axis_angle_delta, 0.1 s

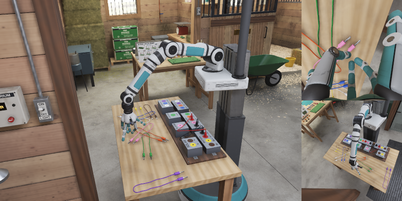R 666 245 65, 0 0 -100, 79 -61 0, 15, tips 0 -16 143, 110 -36 131, 9 12 143, -9 12 143, -110 -36 131. Base. Camera 522 1545 891, 0 -91 -42, -100 3 -5

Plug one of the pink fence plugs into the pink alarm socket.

position: 0.0 0.0 0.0; gripper: 2.9; thumb: 0.0 -0.7 0.4; index: 0.3 -0.1 -0.2; middle: 0.5 0.7 0.3; ring: -0.4 0.6 0.3; little: -0.3 -0.1 -0.2
